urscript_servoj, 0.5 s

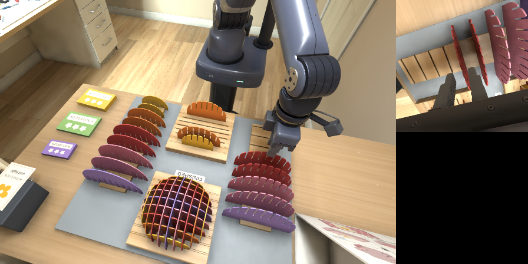R joints -23 44 72 0 65 -67, 540 204 986, 0 0 -100, 100 1 0, 24. Torso joints 542. Base. Camera 879 85 1441, -59 -14 -80, -25 97 2
servoj([-0.4007, 0.7643, 1.2492, -0.0007, 1.1302, -1.1752])
rq_move(199)
set_torso([0.542])
set_base([0.000, 0.000, 0.0000])

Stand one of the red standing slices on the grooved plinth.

servoj([-0.3996, 0.8090, 1.2676, -0.0011, 1.0694, -1.1761])
rq_move(214)
